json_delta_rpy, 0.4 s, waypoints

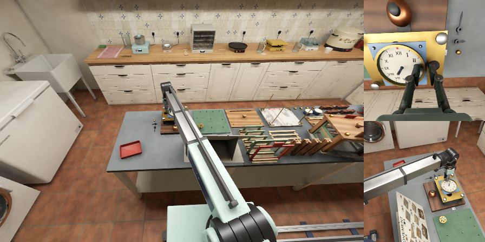R 865 244 124, 0 0 -100, 0 100 0, 22. Base. Head -2 48. Camera 34 167 900, 67 -3 -74, -4 -100 0

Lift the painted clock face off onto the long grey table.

{"arm": {"position": {"x": 0.0, "y": 0.4, "z": -2.5}, "rotation": {"roll": -0.1, "pitch": -0.1, "yaw": 0.0}, "grip": 0.00}}
